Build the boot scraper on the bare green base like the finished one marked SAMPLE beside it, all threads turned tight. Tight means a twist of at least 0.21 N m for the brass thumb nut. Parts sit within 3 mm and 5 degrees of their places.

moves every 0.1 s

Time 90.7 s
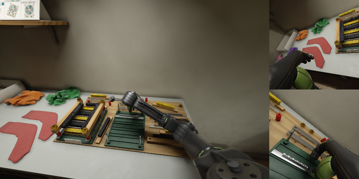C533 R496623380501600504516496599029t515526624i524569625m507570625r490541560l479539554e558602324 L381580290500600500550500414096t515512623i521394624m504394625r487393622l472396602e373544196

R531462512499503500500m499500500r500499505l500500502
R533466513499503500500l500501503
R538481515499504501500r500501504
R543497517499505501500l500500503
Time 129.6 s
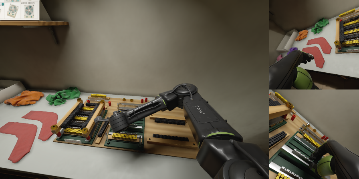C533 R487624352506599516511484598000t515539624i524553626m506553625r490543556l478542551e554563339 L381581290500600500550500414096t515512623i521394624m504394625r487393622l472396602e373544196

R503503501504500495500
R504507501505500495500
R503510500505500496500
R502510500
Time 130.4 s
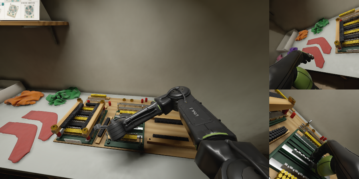C533 R488630353513596523509476597000t515539624i524553626m506553625r490543556l478542551e549566339 L381581290500600500550500414096t515512623i521394624m504394625r487393622l472396602e373544196

R500502499498500505500
R501503502494500505500
R501503505490499504500
R501503506489499503500
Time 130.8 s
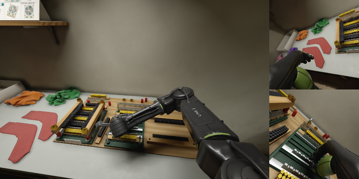C533 R488632353508599515511485598000t514539624i524553626m506553625r490543556l478542551e553567339 L381581290499600500550500414096t515512623i521394624m504394625r487393622l472396602e373544196

R501502504492500501500
R501500502495500501500e501496500
Ri497490496m500490495
hold
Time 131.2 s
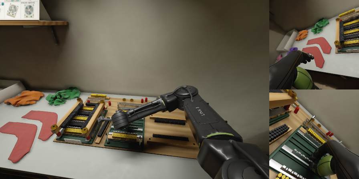C533 R488632354506600506511493599000t514539624i524553626m506553625r490543556l478542551e555565339 L381580290500600500550500414096t515512623i521394624m504394625r487393622l472396602e373544196

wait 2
R500500499t501509497i499495498m499495498
Rt500501500i501500500m499500500
Rt500498500i500502500m500502500
R501498500t500496500i500504500m500504500
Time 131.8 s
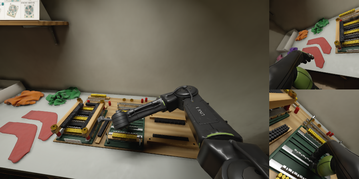C533 R488632354506600506511493599002t514537624i524554626m507554625r490543556l478542551e555565339 L381580290499600500550500414096t515512623i521394624m504394625r487393622l472396602e373544196

R502485502t501493500i500509500m500508500r500499502l500499501
R503472508501499500500i500508500r500500504l500499504
R505470522501497500500t501498500i500505500r500499504l500499503
R506476537501496500500i500501500m500501500r500497505l501499505
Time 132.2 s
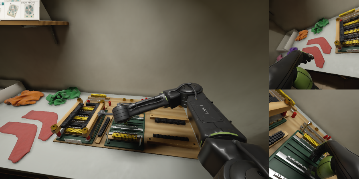C533 R489623359506600507508492599016t515531624i523562626m507562625r490543559l478541554e559561338 L381580290500600500550500414096t515512623i521394624m504394625r487393622l472396602e373544196

R508480545502495501500r500497504l501499504e514486498
R508483547502494502500r500499504l500500503
R508483547502495502500r500501503l500500502
R508483547502495501500r500500502
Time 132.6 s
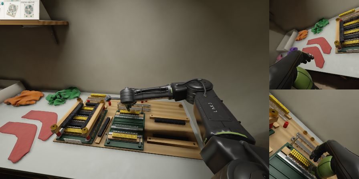C533 R491615380504599510501490599015t515532624i523562626m507562625r490540564l478540558e565556337 L381580290500600500550500414096t515512623i521394624m504394625r487393622l472396602e373544196

R507483546503494501500r500500502
R507484545503494502500l501499501
R507486538502496502500e499496500
R506489529501497501500e496496501
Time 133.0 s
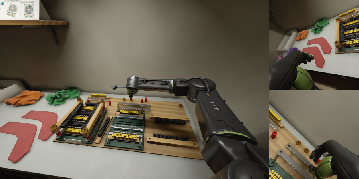C533 R494609400501599513493487599015t515532624i523562626m507562625r490540566l479539560e566554337 L381580290499600500550500414096t515512623i521394624m504394625r487393622l472396602e373544196

R503494515e496499501
R501498504501499500500e499500500
hold
hold
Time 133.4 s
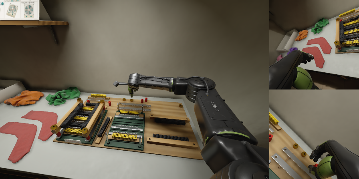C533 R495608404501599514491486599015t515532624i523562626m507562625r490540566l479539560e565554337 L381580290499600500550500414096t515512623i521394624m504394625r487393622l472396602e373544195

hold
B502504499
B505510497
B509518494
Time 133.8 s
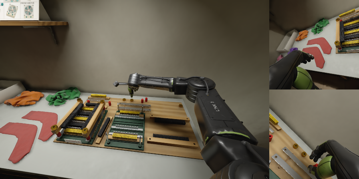C533 R494608404500599514491486599015t515532624i523562626m507562625r490540566l479539560e564554337 L381580290499600500550500414096t515512623i521394624m504394625r487393622l472396602e372544196

B514525492
B517531490
B520537488
B523542486
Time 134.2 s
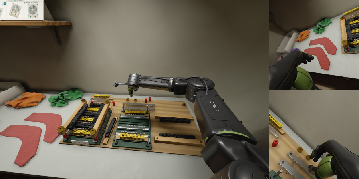C533 R494608404501599514491486599015t515532624i523562626m507562625r490540566l479539560e564554337 L381580290499600500550500414096t515512623i521394624m504394625r487393622l472396602e373544196

B526547485
B528551484
B530555482
B532558481
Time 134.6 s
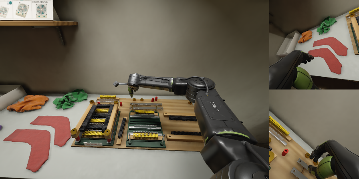C533 R494608404500599514491486599015t515532624i523562626m507562625r490540566l479539560e564554337 L381580290499600500550500414096t515512623i521394624m504394625r487393622l472396602e372544196

B533559480
B534561480
B533561480
B533560481
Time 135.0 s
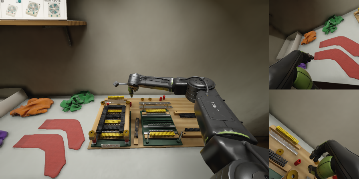C533 R495608404501599514491486599015t515532624i523562626m507562625r490540566l479539560e565554337 L381581290500600500550500414096t515512623i521394624m504394625r487393622l472396602e374544196

B533559481
B531556482
B529553482
B527549483
